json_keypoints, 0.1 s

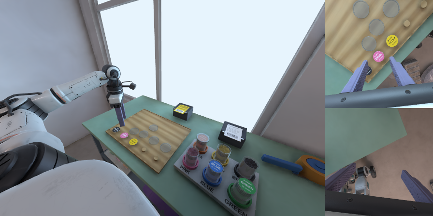R 330 -400 273, 0 0 -100, -42 -91 0, 128. L 297 566 134, 0 -1 -100, -52 -85 1, 60. Base. Camera 131 66 502, 58 63 -52, 73 -68 0
{"right": {"points": [329.6, -399.3, 393.0, 360.6, -332.5, 272.7, 298.4, -466.8, 273.2]}, "left": {"points": [296.7, 566.8, 253.6, 276.2, 531.5, 134.0, 318.1, 599.6, 133.4]}, "base": [0.0, 0.0, 0.000]}

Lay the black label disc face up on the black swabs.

{"right": {"points": [329.7, -399.4, 393.1, 360.6, -332.7, 272.8, 298.4, -467.0, 273.4]}, "left": {"points": [281.7, 615.9, 241.2, 261.6, 581.0, 121.4, 301.7, 650.1, 121.1]}}
